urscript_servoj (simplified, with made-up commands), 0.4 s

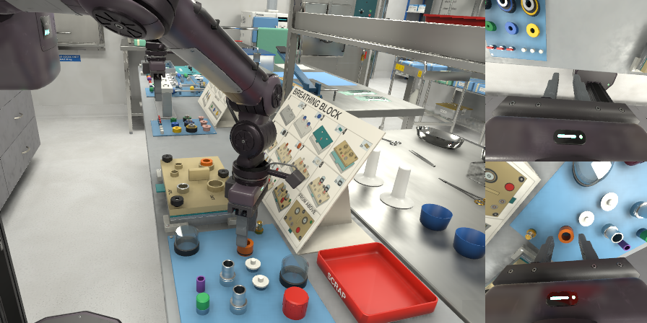R joints 93 44 -125 90 -58 3 -10, 493 -270 902, 0 0 -100, -57 -82 0, 47. L joints 118 85 -125 118 -82 -2 -58, 368 389 1021, 0 0 -100, 0 -100 0, 27. Torso joints 834. Base. Camera 297 -837 1321, 27 87 -40, 96 -28 6
right: servoj([1.6312, 0.7705, -2.1737, 1.5631, -1.0056, 0.0473, -0.1672])
right: rq_move(146)
left: servoj([2.0562, 1.4834, -2.1825, 2.0550, -1.4330, -0.0278, -1.0116])
left: rq_move(193)
set_torso([0.834])
set_base([0.000, 0.000, 0.0000])

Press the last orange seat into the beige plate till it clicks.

right: servoj([1.5979, 0.7566, -2.1766, 1.5367, -0.9802, 0.0377, -0.1732])
left: servoj([2.0558, 1.4823, -2.1828, 2.0541, -1.4321, -0.0276, -1.0117])
set_base([0.000, 0.000, -0.0002])
